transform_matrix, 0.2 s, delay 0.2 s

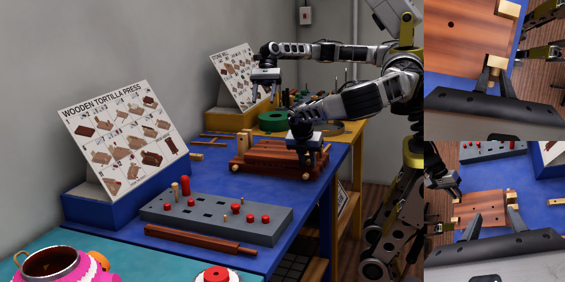R 520 62 236, 0 65 -76, 100 0 0, 56. L 332 227 64, -5 -38 -92, -99 13 0, 24. Base. Camera 95 1612 643, 36 -87 -33, -93 -35 -9
right matrix: 0.000 1.000 0.000 0.520 0.762 0.000 0.648 0.062 0.648 0.000 -0.762 0.236; gripper: 0.056
left matrix: -0.118 -0.992 -0.049 0.332 -0.917 0.128 -0.378 0.227 0.381 0.000 -0.925 0.064; gripper: 0.024
base: 0.000 0.000 0.000

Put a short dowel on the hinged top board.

right matrix: 0.000 1.000 0.001 0.520 0.762 0.000 0.648 0.062 0.648 0.000 -0.762 0.236
left matrix: -0.149 -0.988 -0.045 0.353 -0.931 0.155 -0.330 0.276 0.333 -0.007 -0.943 0.111
